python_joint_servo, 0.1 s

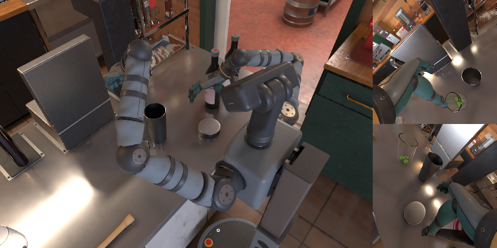R joints 106 72 -75 132 -80 75 -150, 345 -145 1084, -4 5 -100, 81 58 -1, 96, tips 15 -20 118, 21 114 119, 4 115 120, -13 116 116, -28 113 96. L joints 138 33 -90 79 98 -98 47, 453 128 1278, 0 0 -100, -100 0 0, 96, tips 15 12 123, 21 -106 124, 4 -106 125, -13 -107 122, -28 -104 102. Torso joints 714. Camera -137 511 1888, 44 -48 -76, -76 -65 -3
right.servo_j([1.857, 1.252, -1.301, 2.303, -1.390, 1.311, -2.613])
right.gripper.move(0.096)
right.move_thumb(0.015, -0.020, 0.118)
right.move_index(0.021, 0.114, 0.119)
right.move_middle(0.004, 0.115, 0.120)
right.move_ring(-0.013, 0.116, 0.116)
right.move_little(-0.028, 0.113, 0.096)
left.servo_j([2.416, 0.575, -1.572, 1.383, 1.717, -1.706, 0.820])
left.gripper.move(0.096)
left.move_thumb(0.015, 0.012, 0.123)
left.move_index(0.021, -0.106, 0.124)
left.move_middle(0.004, -0.106, 0.125)
left.move_ring(-0.013, -0.107, 0.122)
left.move_little(-0.028, -0.104, 0.102)
torso.move(0.714)

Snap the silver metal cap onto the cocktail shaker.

right.servo_j([1.753, 1.322, -1.329, 2.383, -1.415, 1.196, -2.716])
right.move_thumb(0.015, -0.021, 0.118)
right.move_index(0.021, 0.115, 0.119)
right.move_little(-0.028, 0.114, 0.096)
left.servo_j([2.416, 0.575, -1.573, 1.384, 1.716, -1.705, 0.820])
